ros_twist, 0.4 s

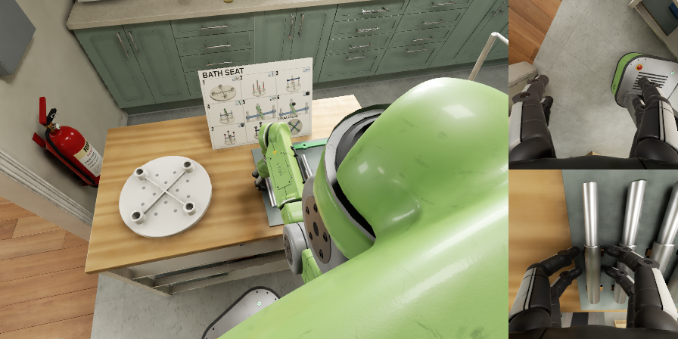R 384 -371 863, 0 0 -100, -48 -88 0, 37, tips 18 -26 146, 18 26 147, -18 26 147, -18 -26 147. L 174 460 736, 0 0 -100, 14 -99 0, 126, tips 18 74 147, 18 -74 147, -18 -74 147, -18 74 147. Base. Head -40 57. Camera 85 -45 1637, 41 -35 -84, -64 -76 0

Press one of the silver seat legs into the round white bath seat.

right_twist: {linear: {x: 0.001, y: 0.000, z: -0.005}, angular: {x: -0.01, y: 0.01, z: 0.00}}
right_gripper: {position: 0.036}
right_thumb: {thumb_x: 0.000, thumb_y: 0.003, thumb_z: -0.001}
right_index: {index_x: 0.000, index_y: -0.004, index_z: 0.000}
right_middle: {middle_x: 0.000, middle_y: -0.003, middle_z: 0.000}
right_ring: {ring_x: 0.000, ring_y: 0.004, ring_z: 0.000}
left_twist: {linear: {x: 0.000, y: 0.000, z: 0.000}, angular: {x: 0.00, y: 0.00, z: 0.00}}
left_gripper: {position: 0.126}
left_thumb: {thumb_x: 0.000, thumb_y: 0.000, thumb_z: 0.000}
left_index: {index_x: 0.000, index_y: 0.000, index_z: 0.000}
left_middle: {middle_x: 0.000, middle_y: 0.000, middle_z: 0.000}
left_ring: {ring_x: 0.000, ring_y: 0.000, ring_z: 0.000}
cmd_vel: {linear: {x: 0.000, y: 0.000}, angular: {z: 0.000}}
head: {pan: 0.00, tilt: 0.00}
